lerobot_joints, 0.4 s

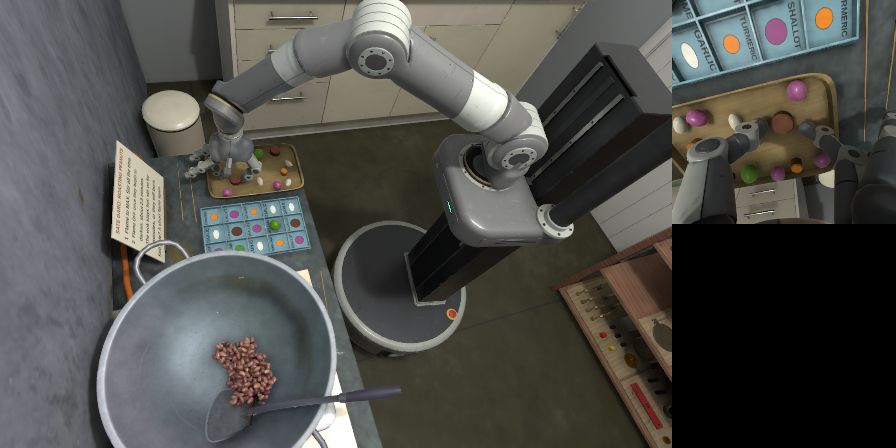R joints 7 59 -11 81 2 48 -29, 678 -165 31, 0 0 -100, 99 -13 1, 41, tips 0 -34 176, 30 125 157, 0 31 178, -30 125 157. Torso joints 776. Base. Camera 615 505 950, -21 -47 -86, -98 11 18
{"j1.pos": 7.4, "j2.pos": 59.1, "j3.pos": -11.4, "j4.pos": 80.7, "j5.pos": 2.1, "j6.pos": 48.1, "j7.pos": -29.2, "grip.pos": 27, "thumb_x.pos": 0.0, "thumb_y.pos": -33.8, "thumb_z.pos": 175.8, "index_x.pos": 30.3, "index_y.pos": 124.6, "index_z.pos": 157.0, "middle_x.pos": 0.0, "middle_y.pos": 30.8, "middle_z.pos": 177.9, "ring_x.pos": -30.3, "ring_y.pos": 124.6, "ring_z.pos": 157.0, "t1.pos": 775.7, "forward.pos": 0.0, "left.pos": 0.0, "turn_left.pos": 0.0}

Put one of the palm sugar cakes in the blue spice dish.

{"j1.pos": 7.5, "j2.pos": 59.8, "j3.pos": -11.2, "j4.pos": 80.5, "j5.pos": 2.4, "j6.pos": 47.2, "j7.pos": -29.0, "grip.pos": 17, "thumb_x.pos": 0.0, "thumb_y.pos": -25.4, "thumb_z.pos": 175.8, "index_x.pos": 30.3, "index_y.pos": 124.2, "index_z.pos": 157.8, "middle_x.pos": 0.0, "middle_y.pos": 22.2, "middle_z.pos": 177.9, "ring_x.pos": -30.3, "ring_y.pos": 124.2, "ring_z.pos": 157.8, "t1.pos": 775.8, "forward.pos": 0.0, "left.pos": 0.0, "turn_left.pos": 0.0}
